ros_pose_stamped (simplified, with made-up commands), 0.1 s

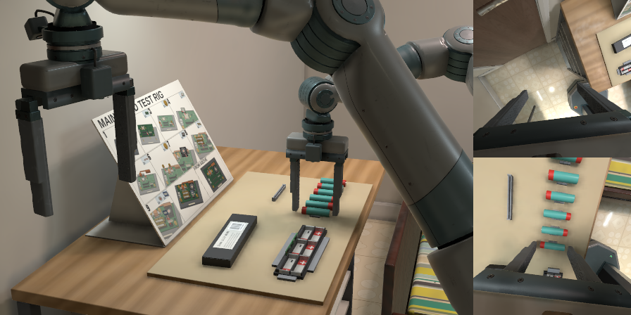R 607 -226 32, 0 0 -100, -96 -28 0, 81. L 559 457 307, 0 0 -100, 0 -100 0, 128. Base. Camera -47 962 599, 56 -76 -32, -81 -59 -1
right_pose: {position: {x: 0.6069, y: -0.2262, z: 0.0318}, orientation: {x: 0.801, y: -0.598, z: 0.000, w: 0.000}}
right_gripper: {position: 0.0806}
left_pose: {position: {x: 0.5593, y: 0.4571, z: 0.3070}, orientation: {x: -1.000, y: 0.000, z: 0.001, w: 0.000}}
left_gripper: {position: 0.1280}
base: {forward: 0.0000, left: 0.0000, turn_left: 0.000}

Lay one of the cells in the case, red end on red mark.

right_pose: {position: {x: 0.6064, y: -0.2261, z: 0.0318}, orientation: {x: 0.801, y: -0.598, z: 0.000, w: 0.000}}
right_gripper: {position: 0.0406}
left_pose: {position: {x: 0.5592, y: 0.4568, z: 0.3071}, orientation: {x: -1.000, y: 0.000, z: 0.001, w: 0.000}}
